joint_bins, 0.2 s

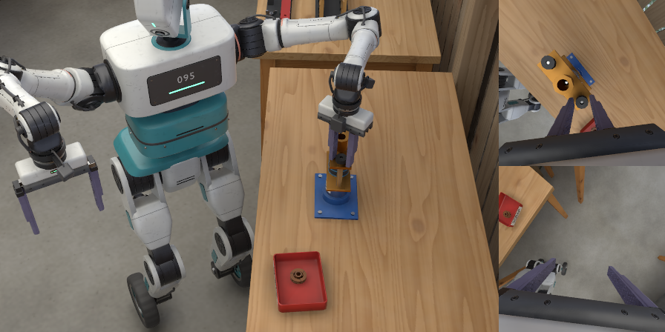R joints -31 138 40 66 127 -104 10, 472 -407 1193, 0 0 -100, 0 -100 0, 128. L joints 111 55 -97 99 -76 99 163, 457 288 1030, 0 0 -100, 88 47 0, 38. Torso joints 345. Camera 1532 -491 2301, -64 31 -70, 45 89 -2

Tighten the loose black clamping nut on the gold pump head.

128 128 128 128 128 128 128 255 128 128 128 128 128 128 128 8 128
